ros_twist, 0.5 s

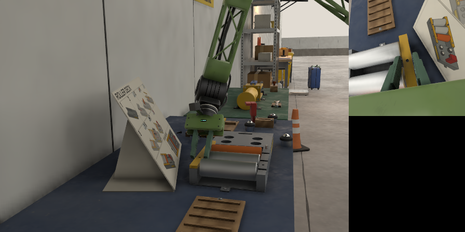R 788 218 55, 5 70 -71, 100 -8 0, 28. Base. Camera 626 1167 384, 23 -95 -21, -97 -23 -3

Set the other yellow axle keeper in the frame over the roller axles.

twist: {linear: {x: -0.001, y: -0.127, z: 0.082}, angular: {x: -0.19, y: -0.29, z: 0.64}}
gripper: {position: 0.031}
cmd_vel: {linear: {x: 0.000, y: 0.000}, angular: {z: 0.000}}
